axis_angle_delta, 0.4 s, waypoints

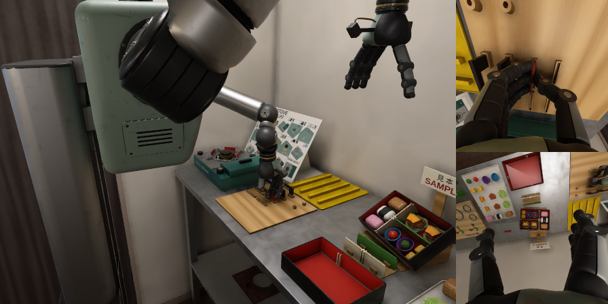R 550 -102 1334, 0 0 -100, 0 100 0, 126, tips 0 -75 145, 23 74 147, 0 74 147, -23 74 147. L 491 283 886, 10 1 -99, -99 -14 -10, 0, tips 0 9 145, 23 -7 147, 0 -7 146, -23 -7 146. Base. Camera 8 -621 1432, 31 89 -34, 94 -34 -3

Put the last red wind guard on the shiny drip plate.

right position: 0.0 0.0 0.0; index: 0.0 0.0 0.0; middle: 0.0 0.0 0.0; ring: 0.0 0.0 0.0
left position: 0.0 0.0 0.7; gripper: 0.0; thumb: 0.0 -1.6 -0.8; index: 0.0 1.0 -0.4; middle: 0.0 0.7 -0.4; ring: 0.0 0.7 -0.3
base: 0.0 0.0 0.0
